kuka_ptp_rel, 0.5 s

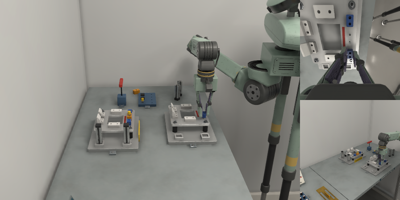R joints 47 105 -57 137 -55 100 0, 463 123 86, -1 0 -100, -99 -14 1, 15. Torso joints 569. Base. Camera 527 1350 669, 11 -91 -40, -99 -12 -1

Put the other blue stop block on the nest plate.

PTP_REL {A1 0.12, A2 -0.50, A3 -0.97, A4 0.72, A5 -0.97, A6 -0.54, A7 0.06}
GRIP(0.0)
